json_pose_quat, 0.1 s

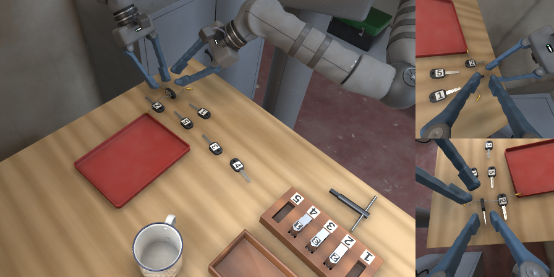R 407 -325 933, 24 52 -82, 91 -42 0, 24. L 411 -263 973, 25 -68 -68, -75 -58 31, 20. Camera 1046 7 1586, -59 -18 -78, -32 95 3
{"right": {"position": [0.407, -0.325, 0.933], "rotation": [0.162, -0.802, -0.516, -0.253], "gripper": 0.024}, "left": {"position": [0.411, -0.263, 0.973], "rotation": [0.292, 0.848, -0.350, 0.271], "gripper": 0.020}}

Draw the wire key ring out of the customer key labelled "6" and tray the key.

{"right": {"position": [0.407, -0.324, 0.923], "rotation": [0.161, -0.803, -0.515, -0.254]}, "left": {"position": [0.411, -0.263, 0.974]}}
